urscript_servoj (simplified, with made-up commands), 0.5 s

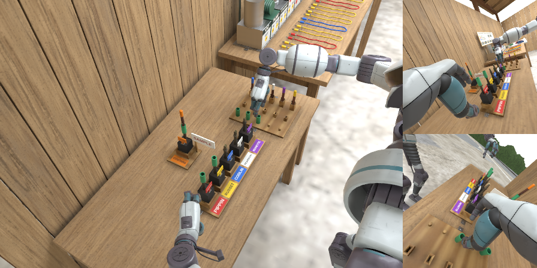R joints 56 53 -41 86 98 -82 -76, 651 -343 107, -1 1 -100, -6 100 1, 35, tips 21 20 153, 22 96 154, 9 54 93. L joints 6 84 -15 116 160 -24 -86, 540 319 215, 22 -52 -83, -59 60 -54, 68, tips 21 -14 153, 30 -102 155, 6 -102 155. Torso joints 520. Base. Camera 150 735 1242, 42 -52 -74, -82 -57 -7
right: servoj([0.9728, 0.9213, -0.7231, 1.4956, 1.7071, -1.4225, -1.3229])
right: rq_move(180)
right: set_thumb([0.021, 0.020, 0.153])
right: set_index([0.022, 0.096, 0.154])
right: set_middle([0.009, 0.054, 0.093])
left: servoj([0.1088, 1.4710, -0.2648, 2.0233, 2.7885, -0.4275, -1.4929])
left: rq_move(109)
left: set_thumb([0.021, -0.014, 0.153])
left: set_index([0.030, -0.102, 0.155])
left: set_middle([0.006, -0.102, 0.155])
set_torso([0.520])
set_base([0.000, 0.000, 0.0000])

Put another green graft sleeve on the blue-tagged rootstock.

right: servoj([0.9609, 0.9038, -0.7276, 1.4402, 1.6859, -1.4072, -1.3717])
right: set_thumb([0.022, 0.019, 0.153])
left: servoj([0.1104, 1.4700, -0.2661, 2.0229, 2.7870, -0.4281, -1.4916])
left: rq_move(108)
left: set_middle([0.006, -0.103, 0.154])
set_base([0.000, 0.000, -0.0002])
